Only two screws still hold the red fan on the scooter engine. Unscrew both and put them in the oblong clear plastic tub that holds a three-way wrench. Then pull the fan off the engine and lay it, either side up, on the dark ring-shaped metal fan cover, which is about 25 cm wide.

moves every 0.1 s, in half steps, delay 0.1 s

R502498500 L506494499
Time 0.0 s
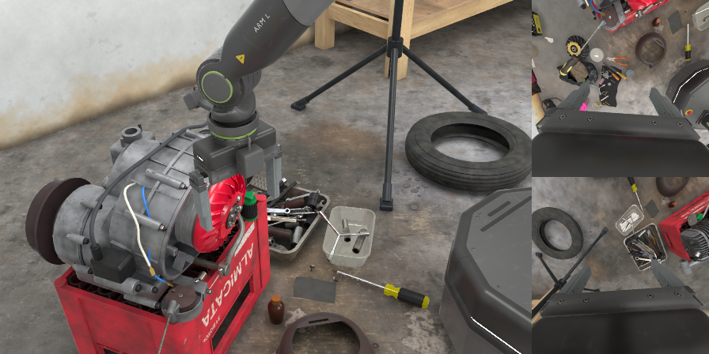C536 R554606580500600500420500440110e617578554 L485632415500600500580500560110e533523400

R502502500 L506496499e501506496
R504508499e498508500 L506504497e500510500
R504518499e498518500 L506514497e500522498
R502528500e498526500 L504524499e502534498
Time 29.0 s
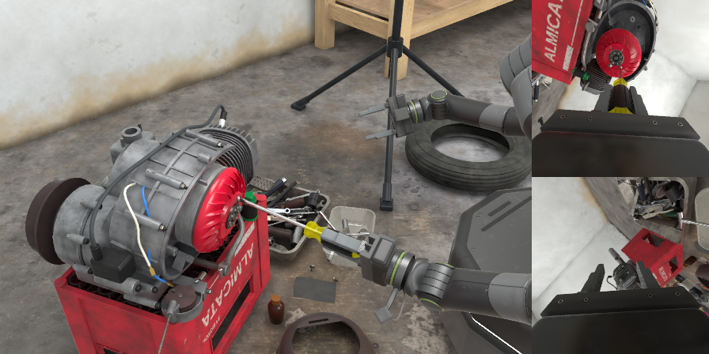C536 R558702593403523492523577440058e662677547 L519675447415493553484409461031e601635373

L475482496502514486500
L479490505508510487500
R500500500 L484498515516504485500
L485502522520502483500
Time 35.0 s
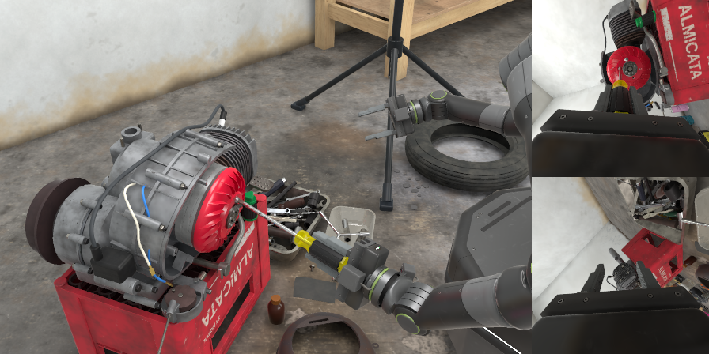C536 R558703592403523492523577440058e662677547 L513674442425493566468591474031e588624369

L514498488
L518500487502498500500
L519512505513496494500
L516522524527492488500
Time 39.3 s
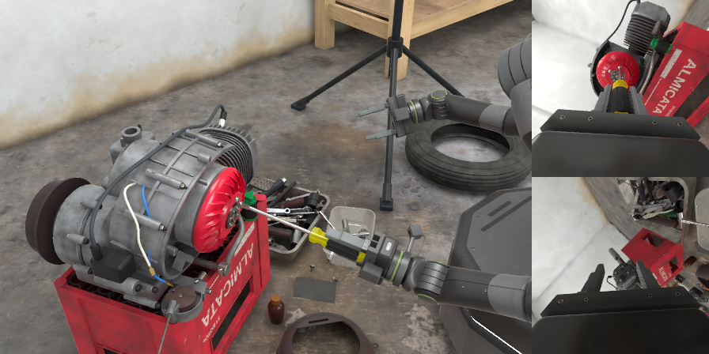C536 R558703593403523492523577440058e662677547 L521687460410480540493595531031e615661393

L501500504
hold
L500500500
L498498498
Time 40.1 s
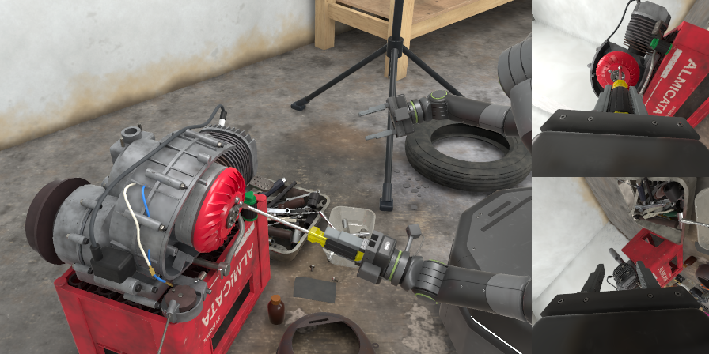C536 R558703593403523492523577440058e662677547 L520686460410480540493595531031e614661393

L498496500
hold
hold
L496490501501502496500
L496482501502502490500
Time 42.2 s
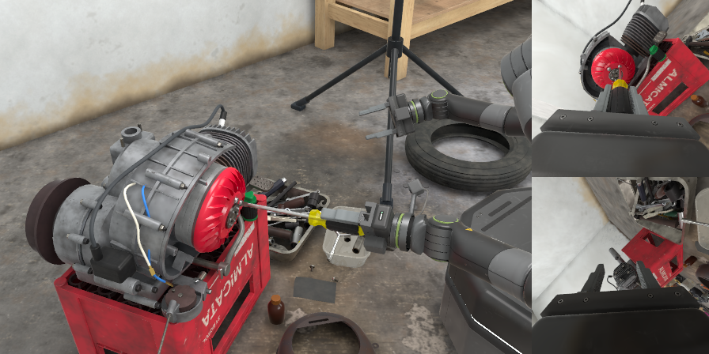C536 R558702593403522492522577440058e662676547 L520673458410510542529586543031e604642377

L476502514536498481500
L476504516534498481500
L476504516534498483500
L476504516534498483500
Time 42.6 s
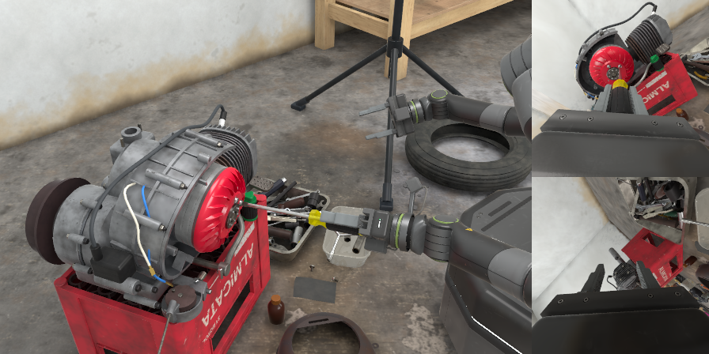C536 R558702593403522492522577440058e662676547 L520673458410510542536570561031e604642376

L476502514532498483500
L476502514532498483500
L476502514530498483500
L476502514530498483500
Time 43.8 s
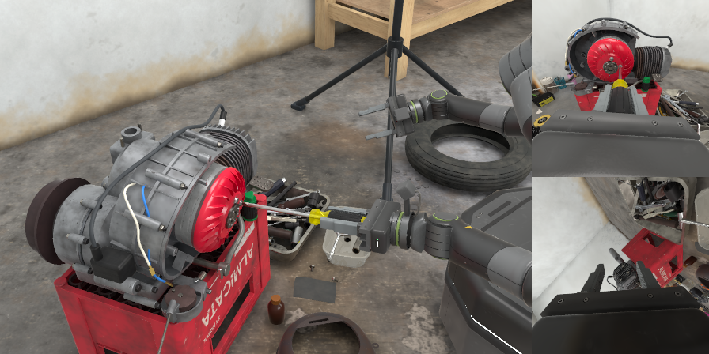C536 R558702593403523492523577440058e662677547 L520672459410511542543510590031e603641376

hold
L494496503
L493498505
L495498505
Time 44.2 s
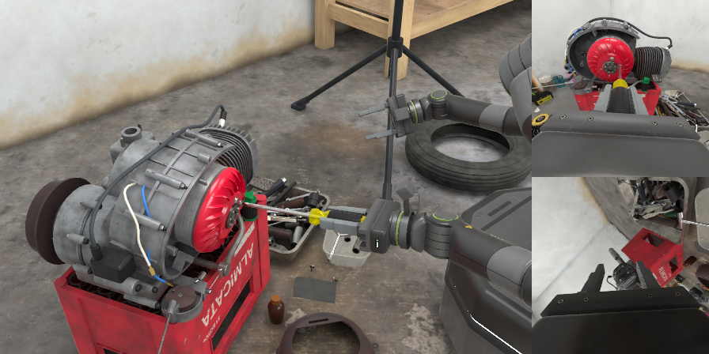C536 R558702593403523492523577440058e662677547 L520672458410512542543509590031e603640376

L500496502
L508496499
L517494493
L527494494500502500500
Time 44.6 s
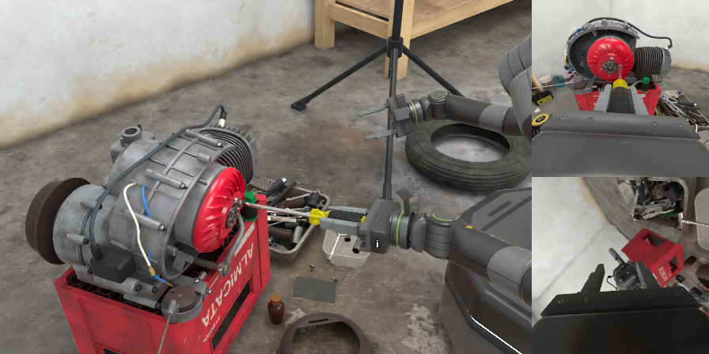C536 R558703593403523492523577440058e662677547 L521672458410511542543509590031e604640376

L534498511491504493500
L538504535482508487500
L533506560477514483500
L528508579477520483500
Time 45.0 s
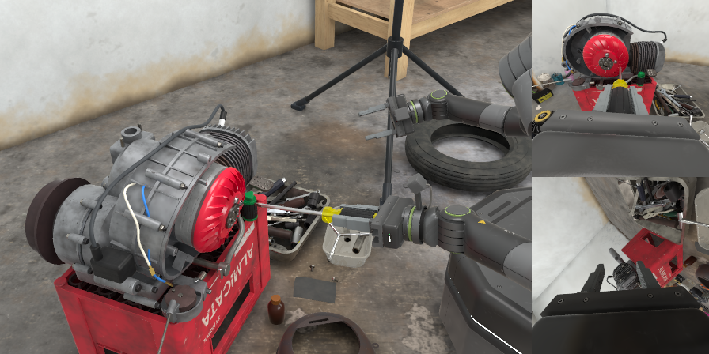C536 R558702593403523492523577440058e662677547 L527672461412519544546513588031e610641376

L528514591477526483500
L528520597478530487500
L525522599482530490500
L519522598485530494500
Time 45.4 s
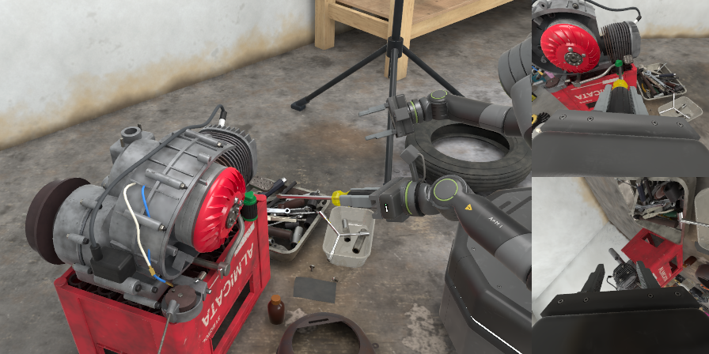C536 R558703593403523492523577440058e662677547 L533676480423537553562521575031e612655387

L515522599488530498500
L513520599488530500500
L511520600488530500500
L508522598490528501500
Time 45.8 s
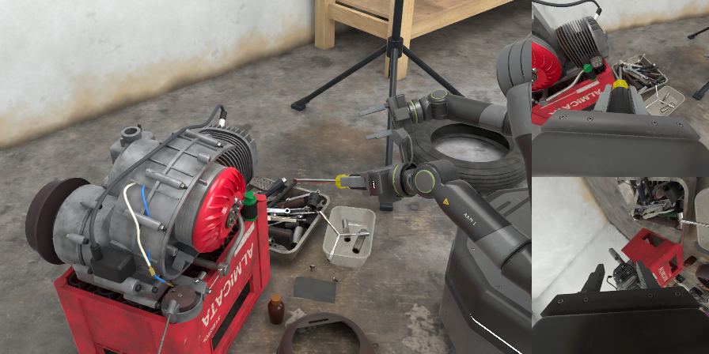C536 R558703593403523492523577440058e662677547 L537680501437544564577526558031e612671407

L508522596490528503500
L510522596490528503500
L510522596490528503500
L510522596492528503500
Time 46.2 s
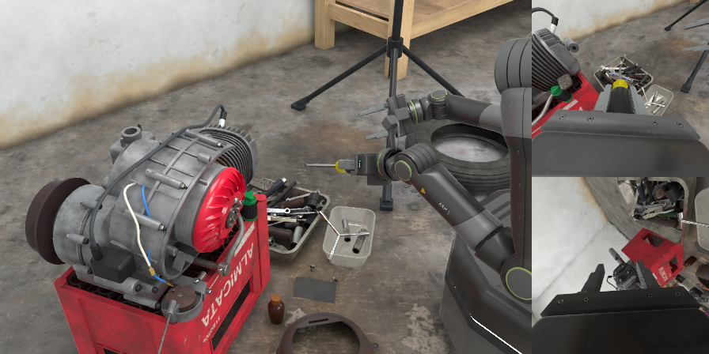C536 R558703593403523492523577440058e662677547 L539685523451548573587531538031e609681428

L510522596492528503500
L512522595490528503500
L514522593490528503500
L514520593493528505500
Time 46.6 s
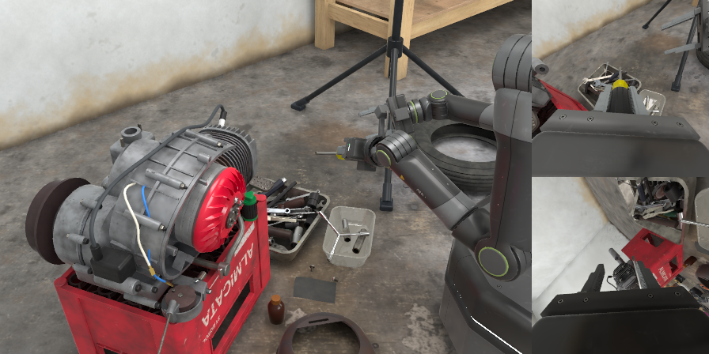C536 R558703593403523492523577440058e662677547 L541691544466551579592536517031e603685447

L514520593493528505500
L514520593491528505500
L514520593490528503500
L513520591490528503500
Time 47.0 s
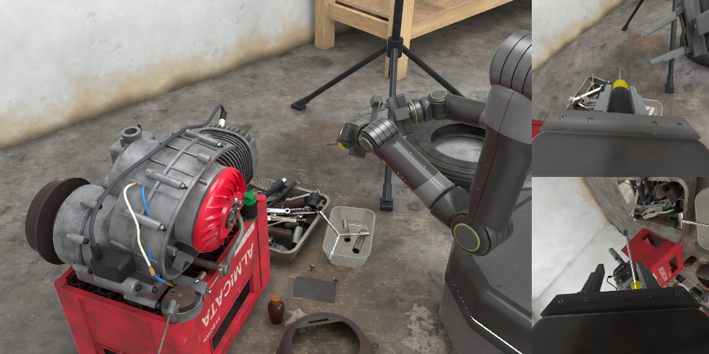C536 R558703593403523492523577440058e662677547 L544696565481555581592539495031e597684464

L515520589491528505500
L516518583491528505500
L510510555494518503500
L504504524498506502500
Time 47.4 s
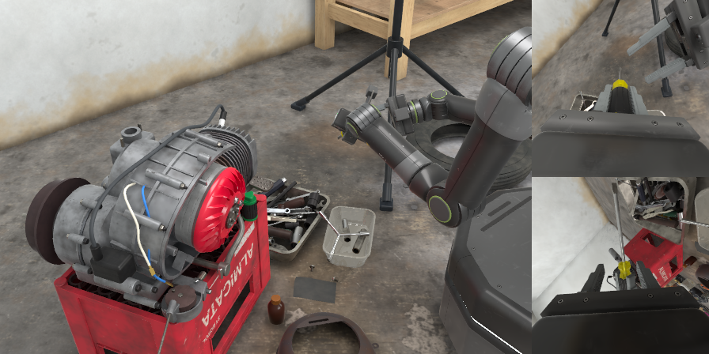C536 R558703593403523492523577440058e662677547 L548700585497561580587541472031e588680481

hold
L500498500
hold
hold
R484502498500500500497
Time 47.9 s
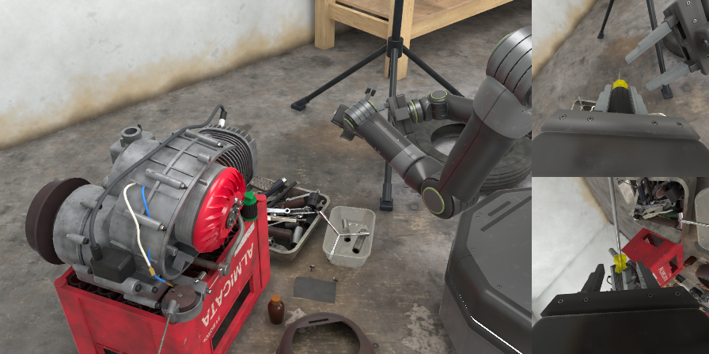C536 R558703593403523492523577440058e662677547 L548701588498561579586542470031e587679484

R467506497
R459506496
R461506496
R459506496
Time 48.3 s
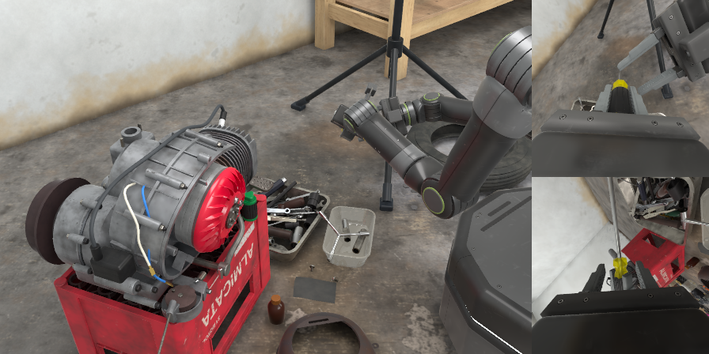C536 R552704592403522492523577440055e658674549 L548701588498561579586542470031e587679484

R463506495
R479504497
R494500499
hold
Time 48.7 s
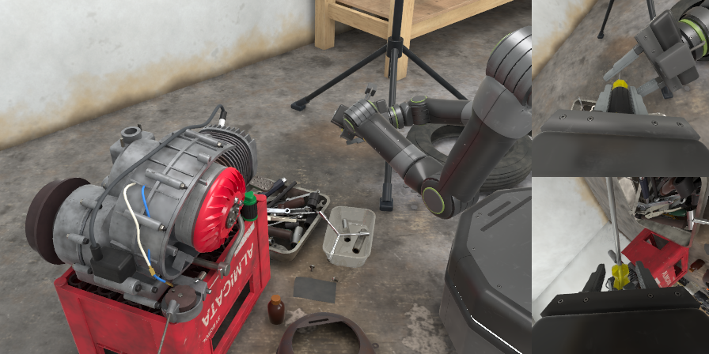C536 R545706592403522492523577440055e652670552 L548701588498561579586542470031e587679484

R502498500500500500460
R502498500500500500460
R502498500500500500460
hold
R502498498500500500460
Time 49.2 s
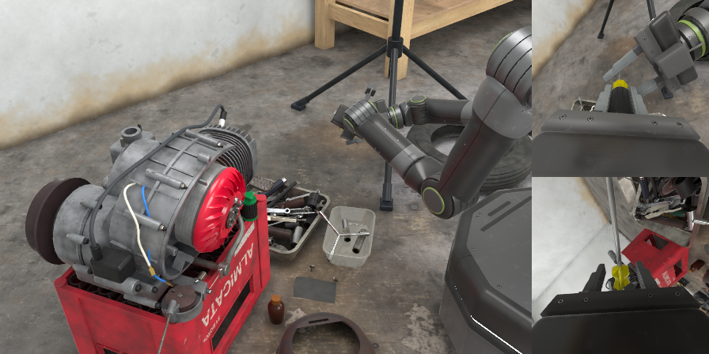C536 R545706592403523492523576440049e651670552 L548701588498561579586542470031e587679484

R502498498500500500466
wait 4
L500498500500500500517
hold
hold
hold
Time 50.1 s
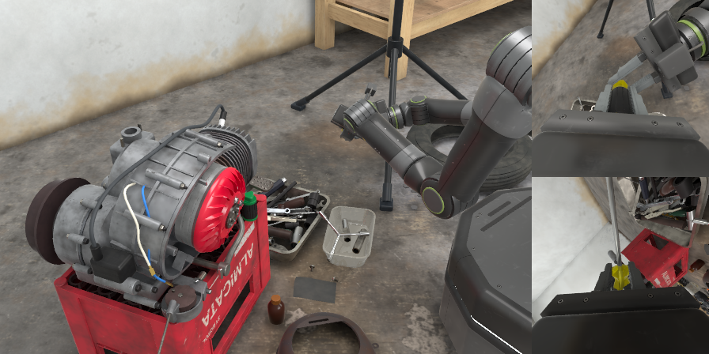C536 R545706592403523492523576440029e651670552 L548701588498561579586542469031e587679484

hold
R500496500
L501496494500500500508
L502488486
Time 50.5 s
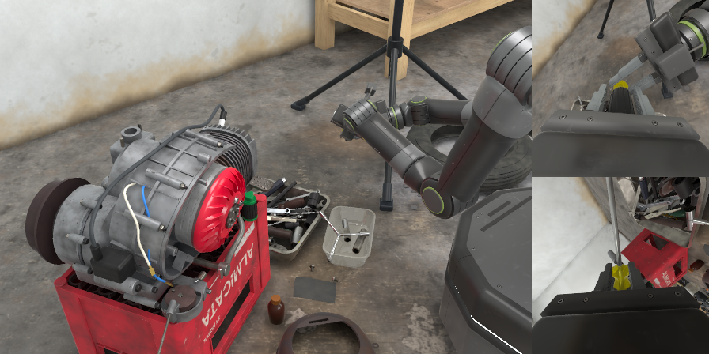C536 R545706592403523492523576440029e651670552 L548701588498561579586542470048e587679484

R505498493500496502500 L507484477504502501506
R510498482496490503500 L516484471515506504500
R516500471494486503500 L525488466521510505500
R519498465493484505500 L531486463525514506500
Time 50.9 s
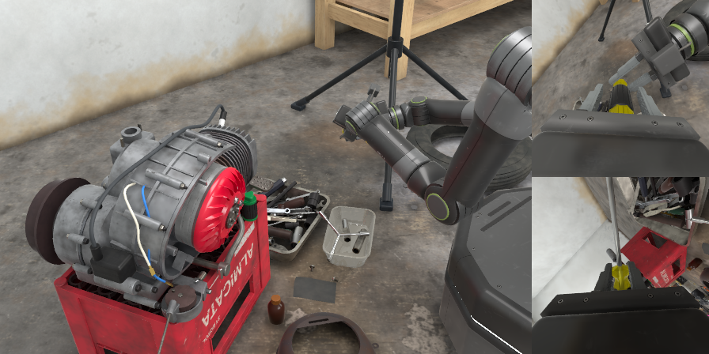C536 R545706590403522488524576440029e652670552 L549699584499558582584544470062e589681479

R525498462491480507500 L537486462528518510500
R528498459491478507500 L543484459530522510500
R532498457491476507500 L548484458530526510500
R534494455491476509500 L553484460528530510500
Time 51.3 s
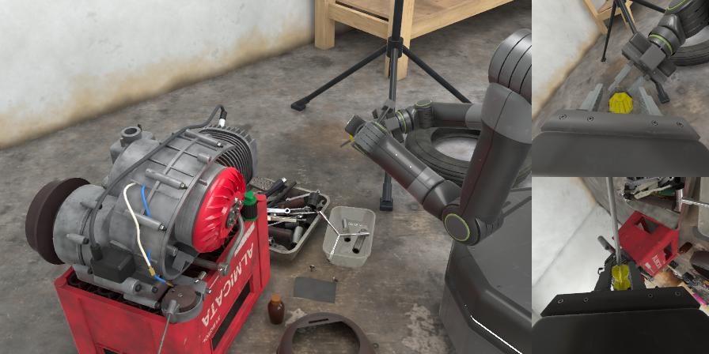C536 R550706582405517474530574439029e654672551 L557696575508540591577555469062e596684467

R538490456492476511500 L557484461526534510500
R540488456490474514500 L559486461524536509500
R544488457490474514500 L561486463521538507500
R546486459490474514500 L563486464517542506500
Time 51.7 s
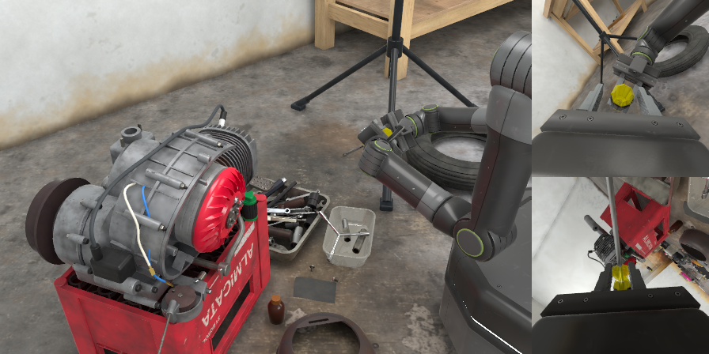C536 R558705572411507456535572441029e657673551 L569693567528523593565567464062e598685457

R549484462490476514500 L564488468513544504500
R549484464492476515500 L563492473508544503500
R550482468492478515500 L559492475504544501500
R548482471492480515500 L556492480500542498500
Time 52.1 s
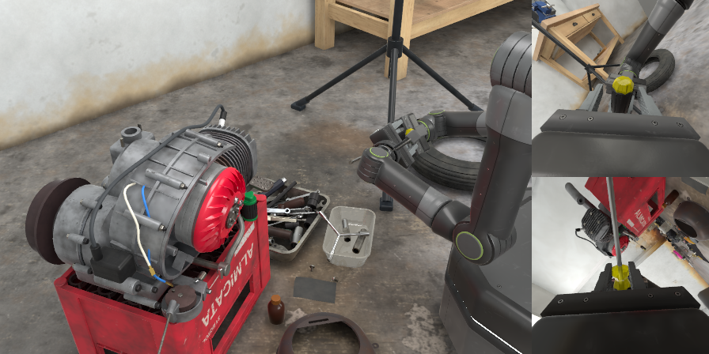C536 R569702564420494440538572442029e661675551 L583690559555515582549573453062e597685456

R547484475492482513500 L548494485501536496500
R545486477492482513500 L543498488507526491500
R542486482494484513500 L535500491508520489488
R536486485496486511500 L525506494507516491500
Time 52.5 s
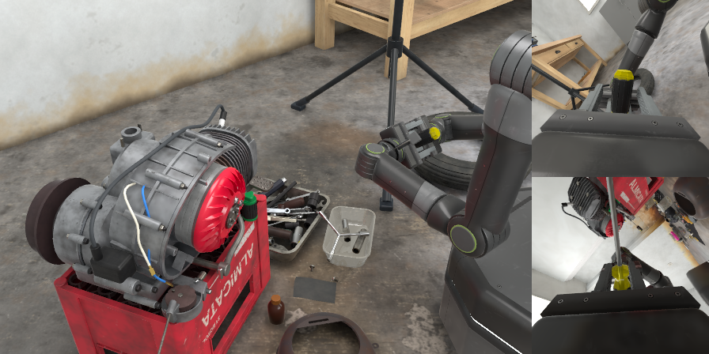C536 R579699558431482430538573443029e664676550 L593689556574511566539573444062e596685461

R525490490495490509500 L514506500505510493460
R511494494 L506502501503504495460
L502498500500502500460
L500498498500500502460
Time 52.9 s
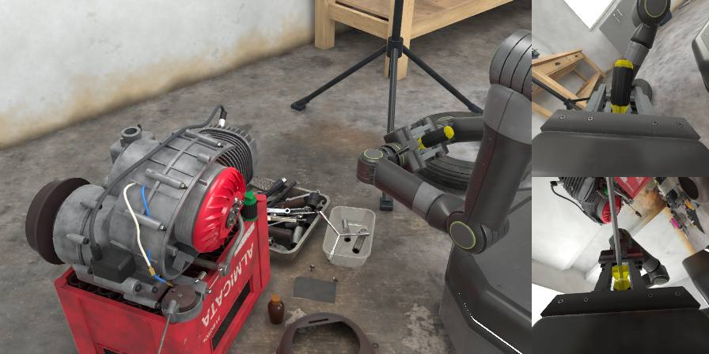C536 R584697556437476426538574444029e664676551 L597690555580504560539573444043e596684463

L500498500500500500469
hold
hold
hold
R502498500502500500530
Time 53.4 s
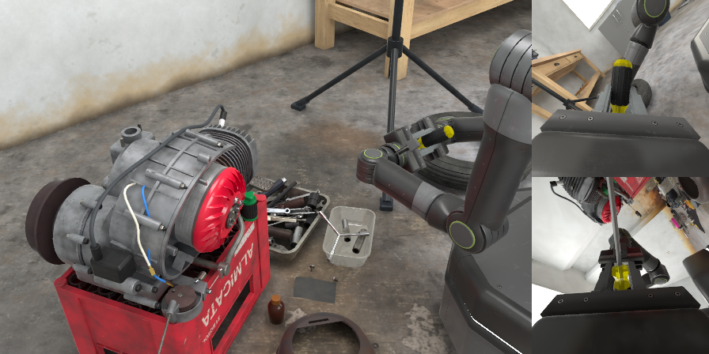C536 R584697556437476426538573444029e664676551 L597690555580504560538574444030e596684463

hold
hold
hold
hold
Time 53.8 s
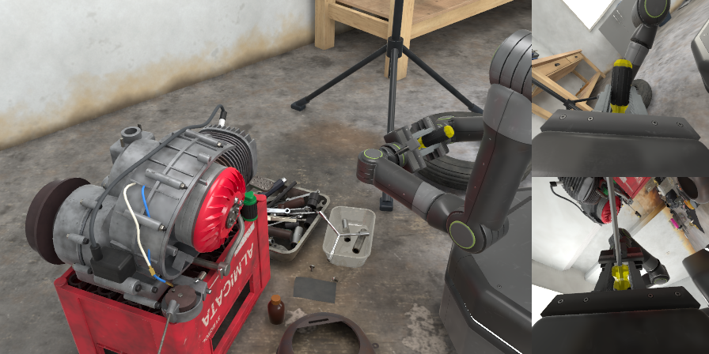C536 R584697556437477426538574444033e665676550 L597690555580504560538574444030e596684463

R500500500
hold
hold
R509500507
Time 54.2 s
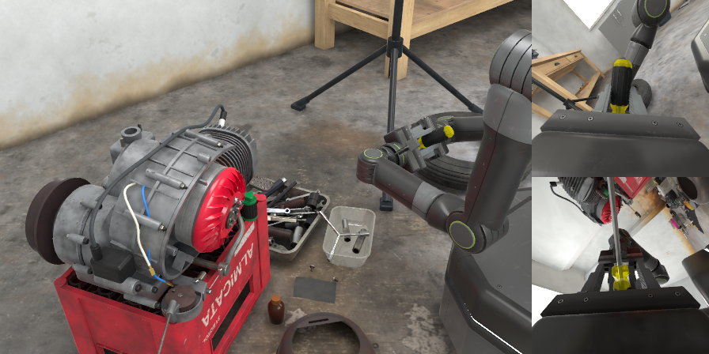C536 R584697556437477426538574444059e665676551 L597690555580504560538573444030e596684463

R521504521
R531506532 L494522487494504511500
R534506535 L482564462482512527500
R533508533 L473592443473516538500
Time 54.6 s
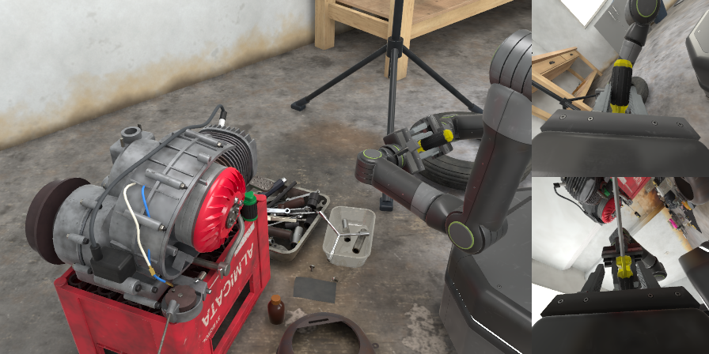C536 R589699561437477426538574444059e667676554 L596694553581511557532573440030e595684463

R533508533 L469600438472516541500
R526504526 L466598436470518541500
L466596436470518541500
L466594434470518541500
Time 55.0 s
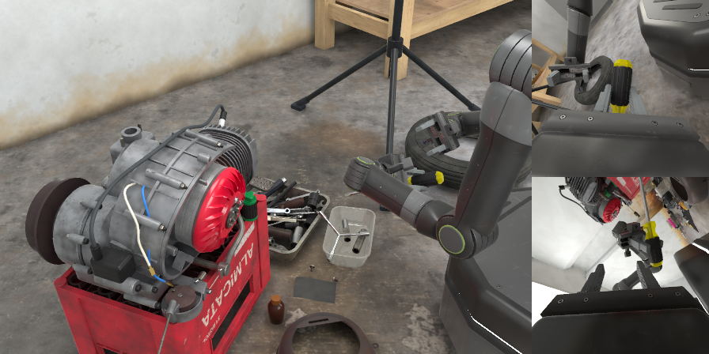C536 R595700567437477426538574444059e669674560 L589716539579547540502563422030e590684459

L465594430468518541500
L467592430470518541500
L469590428470518541500
R502498500 L476586423470518541500
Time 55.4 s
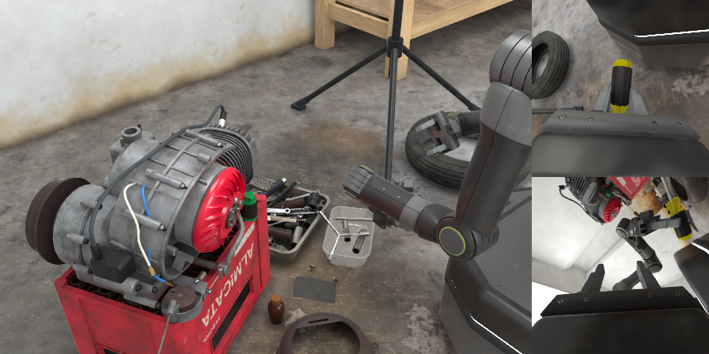C536 R595700567437477426538574444059e669674560 L581737524563576516474540412030e590684458

L486584419469518539500
L496580418471518535500
L502574421472518532500
L505570441479512523500
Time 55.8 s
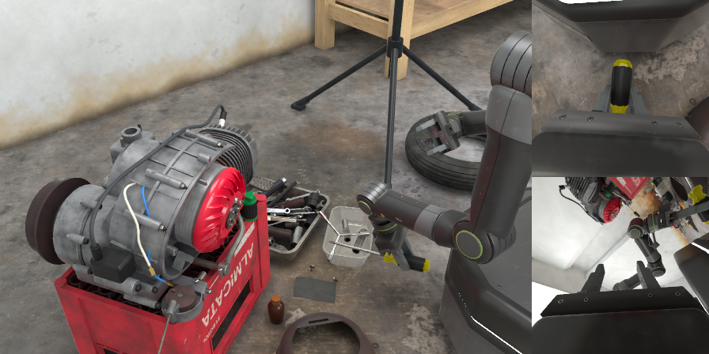C536 R595700567437477426538574444059e669674560 L578756506541591490455510411030e597685457

L504566473490506512500
L501562496
L500560502
L500550500
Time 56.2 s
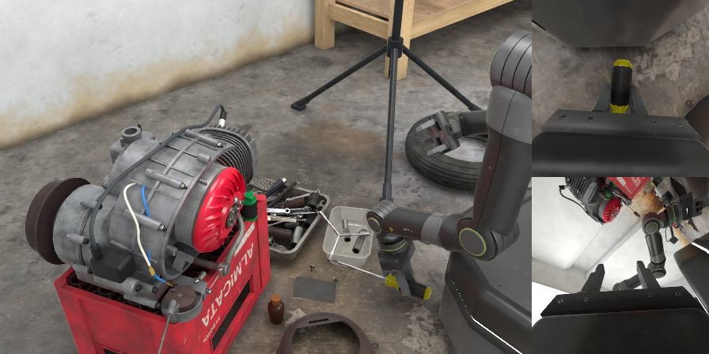C536 R595700567437477426538574444059e669674560 L579771501533593481451500413030e599685459

L500530500
L500516502
L500510502
L500504500
